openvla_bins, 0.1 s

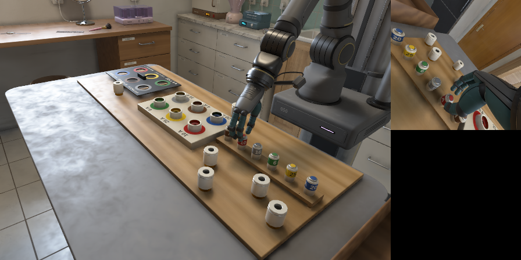R 115 7 652, -4 85 52, -70 34 -62, 27, tips 13 20 104, 20 60 106, 5 60 105. Base. Camera 408, 4 -86 -52

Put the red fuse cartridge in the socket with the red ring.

127 129 128 128 128 128 58 128 127 129 128 128 128 128 128 128 128 128 128
